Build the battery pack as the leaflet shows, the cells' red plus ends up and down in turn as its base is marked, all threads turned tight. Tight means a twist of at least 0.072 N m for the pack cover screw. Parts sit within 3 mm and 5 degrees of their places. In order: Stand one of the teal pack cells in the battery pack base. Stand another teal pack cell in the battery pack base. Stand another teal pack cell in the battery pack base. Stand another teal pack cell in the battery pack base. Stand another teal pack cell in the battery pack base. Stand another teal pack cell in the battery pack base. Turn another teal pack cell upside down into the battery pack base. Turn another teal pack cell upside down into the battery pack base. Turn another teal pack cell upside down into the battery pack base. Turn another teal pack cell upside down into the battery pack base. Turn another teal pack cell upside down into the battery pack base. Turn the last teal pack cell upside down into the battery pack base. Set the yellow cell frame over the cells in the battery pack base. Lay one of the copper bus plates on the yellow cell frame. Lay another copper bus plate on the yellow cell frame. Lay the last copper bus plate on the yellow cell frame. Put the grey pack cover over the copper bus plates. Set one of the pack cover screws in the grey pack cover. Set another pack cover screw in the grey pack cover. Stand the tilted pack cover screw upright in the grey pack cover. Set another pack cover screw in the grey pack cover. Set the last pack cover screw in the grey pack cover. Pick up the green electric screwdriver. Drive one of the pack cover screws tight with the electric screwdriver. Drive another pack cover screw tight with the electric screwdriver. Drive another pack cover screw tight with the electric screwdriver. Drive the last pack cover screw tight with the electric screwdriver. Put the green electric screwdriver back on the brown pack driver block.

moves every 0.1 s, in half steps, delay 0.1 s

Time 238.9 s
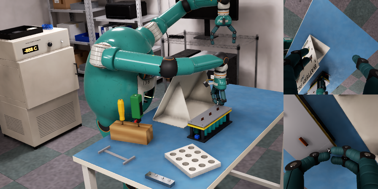C521 R584679669497600505474494597000t500490629i512508631m488507630e521615629 L607620752499600500599501487100t500559645i512442647m488442647e564573812

R499498498515500492500
R499500498515500490500
R501500498515500490500
R499500498515502490500
R499498498515500492500
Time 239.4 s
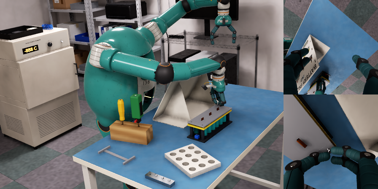C521 R584678668507598521474482595000t500490629i512508631m488507630e515619619 L607620752499600500599501487100t500559645i512442647m488442647e564573812

R498500499510500495500
R500500500
hold
hold
R499500502
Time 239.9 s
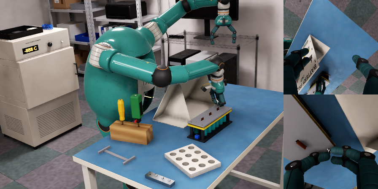C521 R584678668510596525473478594000t500490629i512508631m488507630e514620616 L607620753499600500599501487100t500559645i512442647m488442647e564573812

R497500503
Ri500499500
R496500501
R498500501
hold
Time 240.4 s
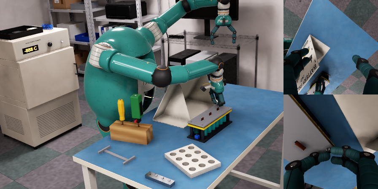C521 R583678669510596525473478594000t500490629i512507631m488507630e513620616 L607620752499600500599501487100t500559645i512442647m488442647e564573812

hold
R501500502t500499500i500501500m500501500
R505500506t500495501i500505500m500506500
R507498506t500490501i500511500m500511500
R507494506t500490500i500511500m500511500
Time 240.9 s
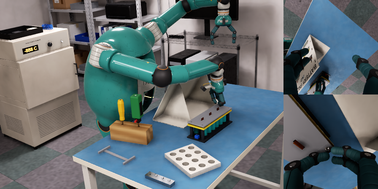C521 R584678669509596525473478594005t500488629i512510630m488510630e514620617 L607620752499600500599501487100t500559645i512442647m488442647e564573812

R510486503500502500500t500493500i500508500
R518478497498504501500
R525484484494512505500
R532496476493520508500
R536504469491524510500
